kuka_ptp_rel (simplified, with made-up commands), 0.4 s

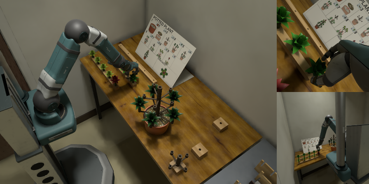R joints -16 35 118 -9 -6, 570 157 833, 2 -6 -100, 94 35 0, 34, tips 16 13 124, 15 81 125, 6 43 74. Torso joints 598. Base. Camera 104 -806 1976, 29 56 -77, 88 -47 0

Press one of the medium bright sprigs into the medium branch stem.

PTP_REL {A1 0.00, A2 0.05, A3 -0.07, A4 0.04, A5 0.00}
GRIP(26.9)
SET_thumb({thumb_x 0.0, thumb_y 5.2, thumb_z 0.0})
SET_index({index_x 0.0, index_y -6.1, index_z 0.0})
